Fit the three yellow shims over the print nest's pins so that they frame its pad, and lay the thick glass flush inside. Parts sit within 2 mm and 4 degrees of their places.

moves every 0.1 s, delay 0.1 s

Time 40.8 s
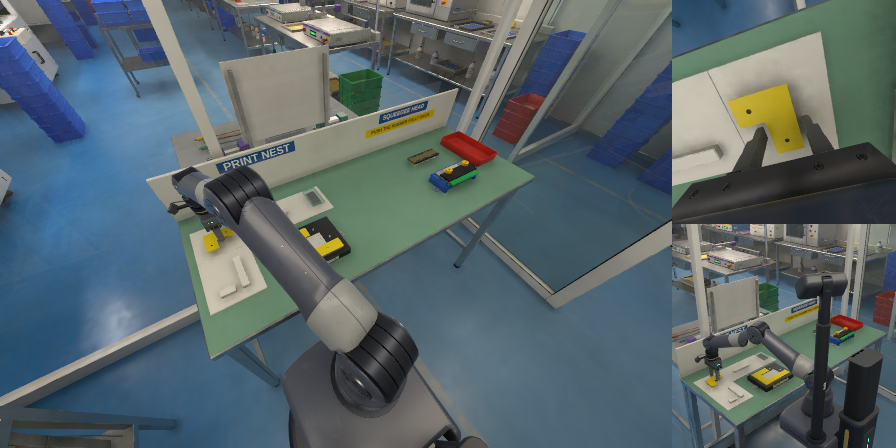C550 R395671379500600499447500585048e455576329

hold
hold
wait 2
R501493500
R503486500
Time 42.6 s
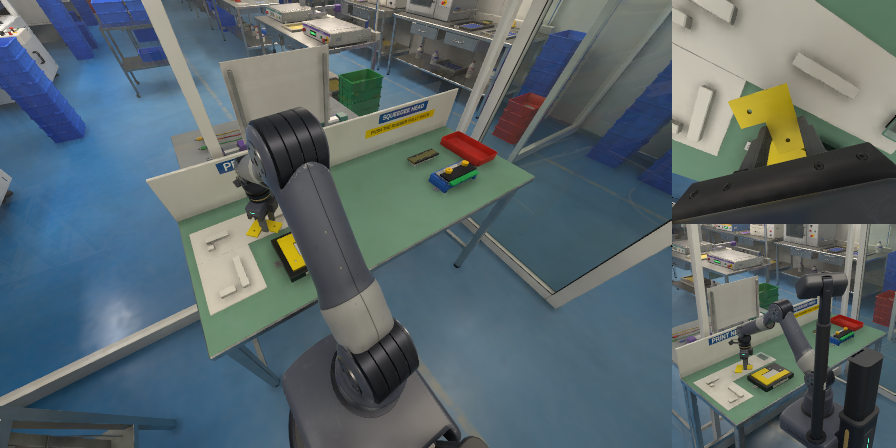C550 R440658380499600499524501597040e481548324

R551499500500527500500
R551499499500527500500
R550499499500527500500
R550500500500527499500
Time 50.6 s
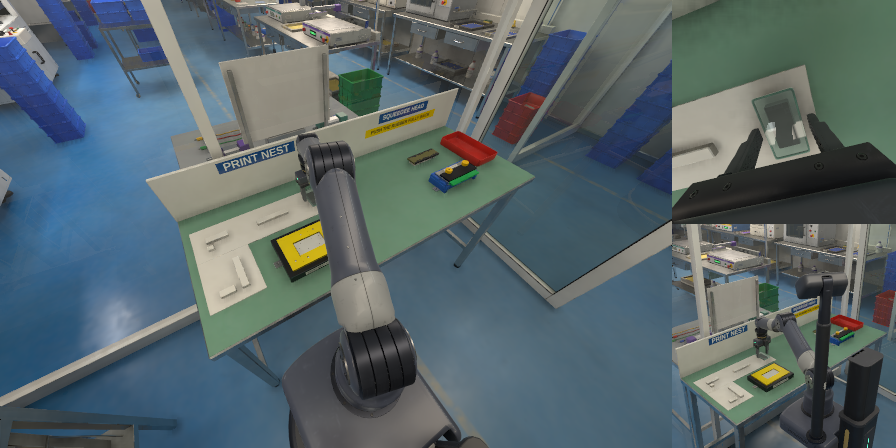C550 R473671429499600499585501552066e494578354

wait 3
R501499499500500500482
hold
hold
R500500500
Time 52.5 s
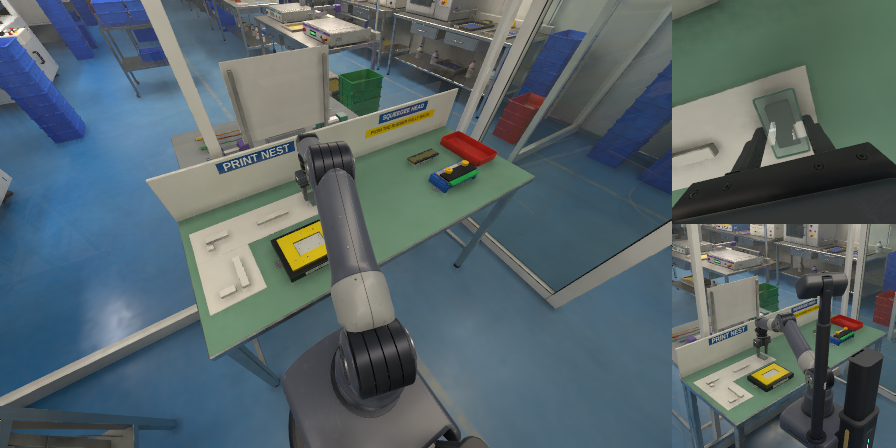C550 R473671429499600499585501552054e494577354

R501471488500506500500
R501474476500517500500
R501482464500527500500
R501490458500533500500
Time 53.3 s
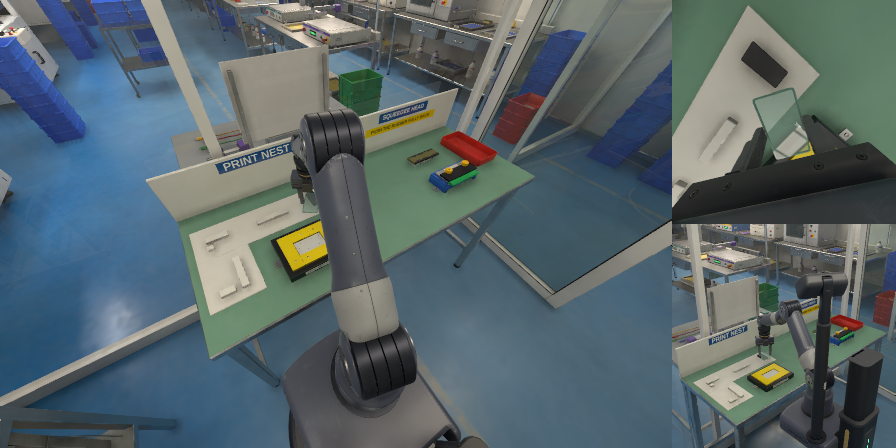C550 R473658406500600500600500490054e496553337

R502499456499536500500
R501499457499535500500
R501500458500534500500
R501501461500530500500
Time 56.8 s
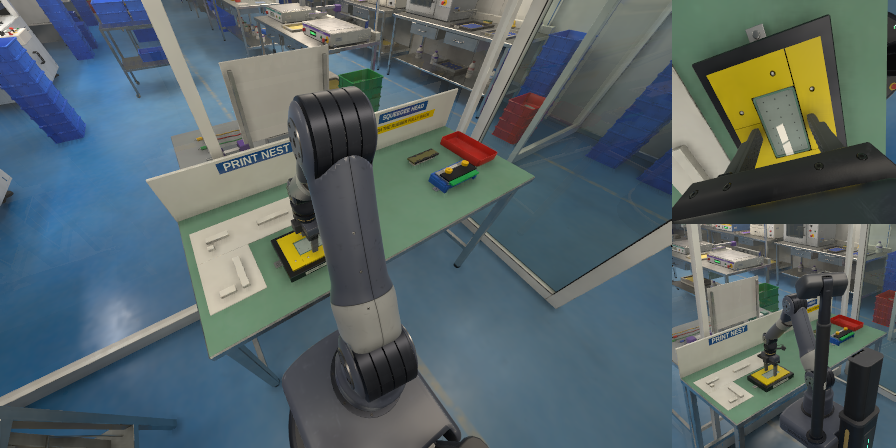C550 R475665369499600500552500414066e497540320

R501475499502500501500
R501469498505500502500
R502467497509500504500
R502467495511500505500
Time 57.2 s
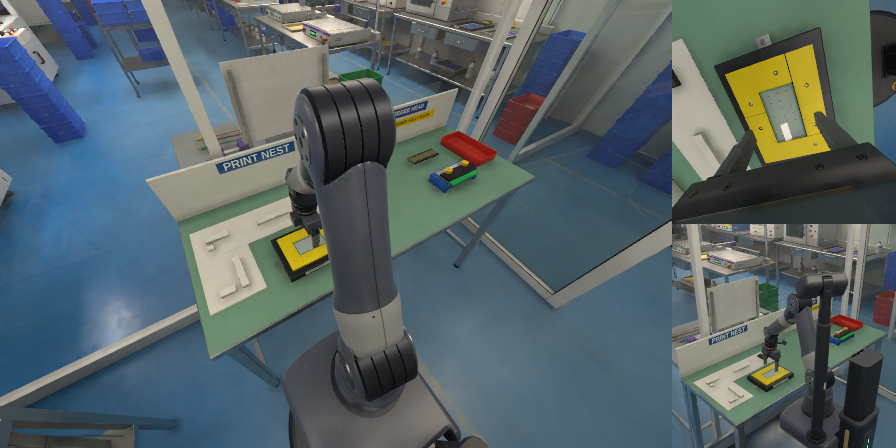C550 R475654369497600506552507415085e500535312

R503467494512500505500
R503469494511500505500
R504470493509500504500
R503475493506500502500
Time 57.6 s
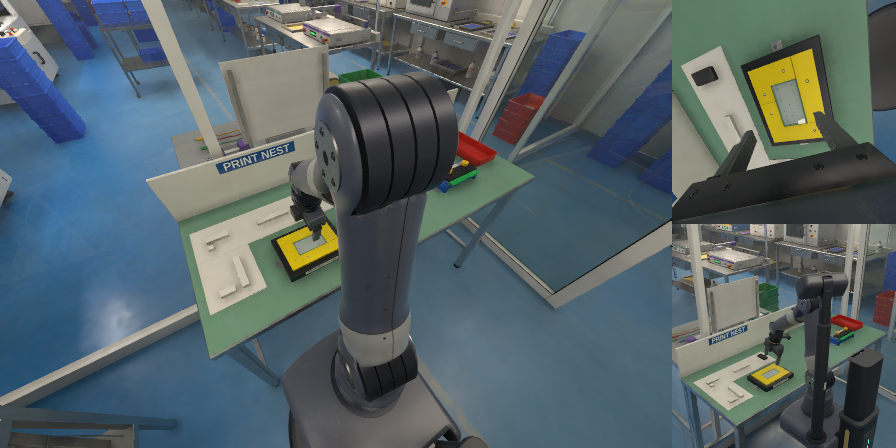C550 R476642367490597521551523417085e507528295

R502483495
R502491497
R501496499
hold
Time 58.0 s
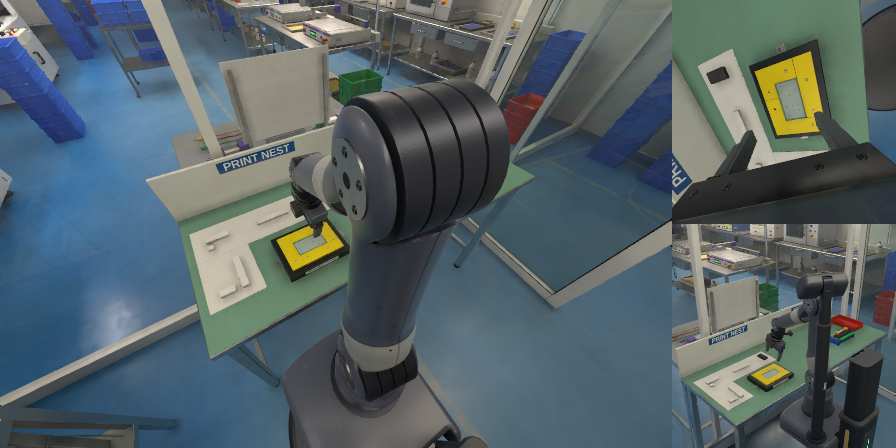C550 R477633365488596526550529418085e511526286

hold
hold
hold
hold
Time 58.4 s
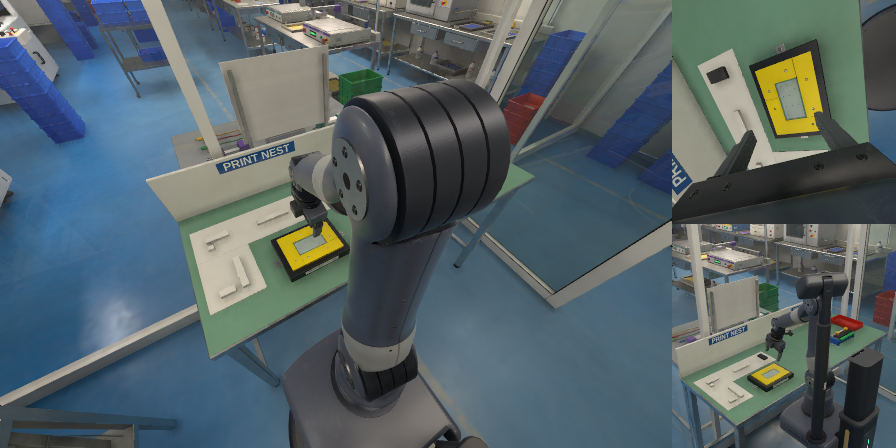C550 R477633365488596526550528418085e511526286

hold
hold
hold
hold
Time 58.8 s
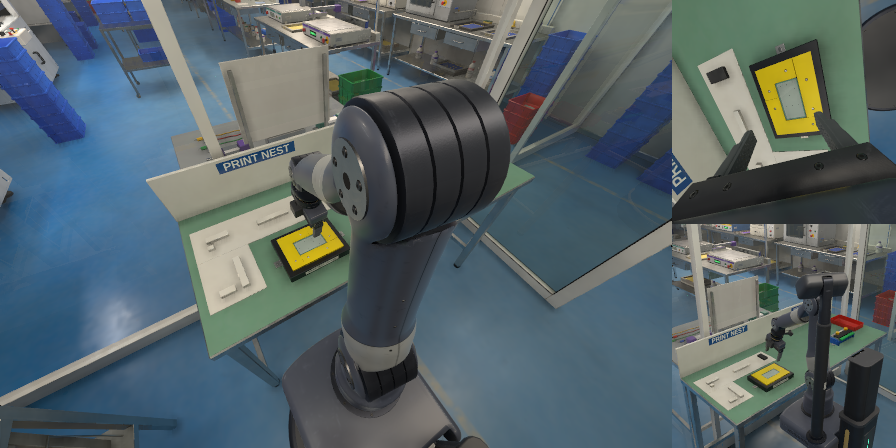C550 R477633365488596526550528418085e511527286

done
